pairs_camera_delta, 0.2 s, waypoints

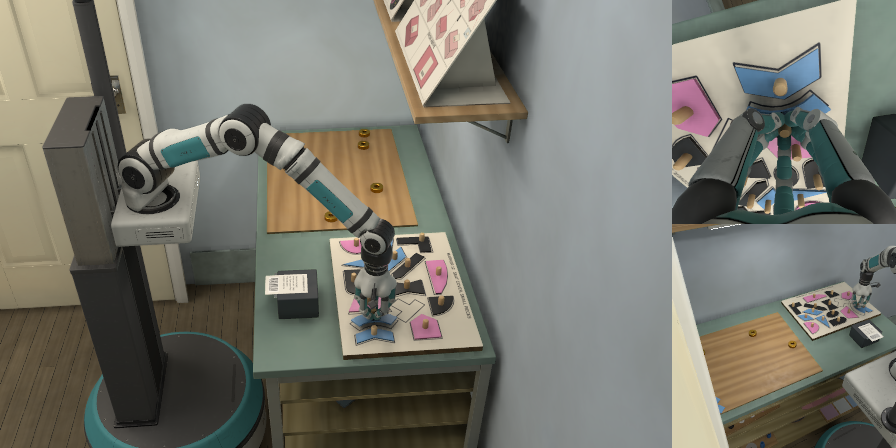R 101 232 1849, 0 80 60, -49 -52 70, 11, tips 0 -11 146, 12 -3 147, 8 12 146, -8 12 146, -12 -4 146. Base. Camera 1353, -1 -80 -60

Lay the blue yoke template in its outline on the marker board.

position x=+0 y=+9 z=+8 rotation rx=-0.1 ry=+0.1 rz=-0.1 grip=-11 thumb thumb_x=+0 thumb_y=+6 thumb_z=-3 index index_x=-9 index_y=+3 index_z=-5 middle middle_x=-6 middle_y=-8 middle_z=-6 ring ring_x=+7 ring_y=-8 ring_z=-5 little little_x=+8 little_y=+3 little_z=-5 | base forward=+0 left=+0 turn_left=+0.0
